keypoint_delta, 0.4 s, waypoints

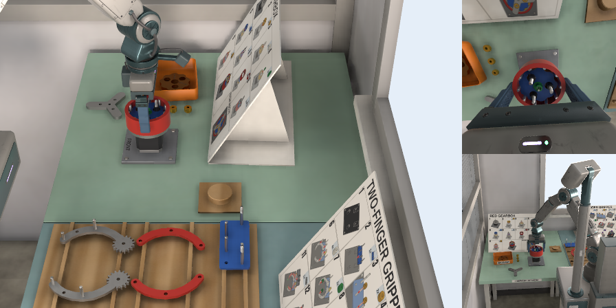R -186 1010 1352, 0 100 1, 0 1 -100, 98. Base. Camera 1104, 0 64 77, 100 0 0

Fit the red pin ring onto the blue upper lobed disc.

R499502501502501511502500487 B500500500
